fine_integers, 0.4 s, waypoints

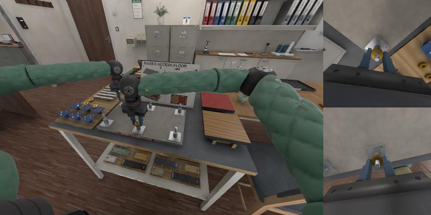R 513 229 51, 0 -1 -100, -6 -100 1, 30. L 718 422 50, 0 0 -100, -48 88 -1, 30. Base. Camera 147 23 452, 78 17 -60, 21 -98 0
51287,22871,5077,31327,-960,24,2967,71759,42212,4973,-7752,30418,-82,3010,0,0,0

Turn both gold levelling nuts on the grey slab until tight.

51482,22913,5077,28069,-13969,131,2051,71717,42407,4973,5683,30897,-113,2011,17,1,5
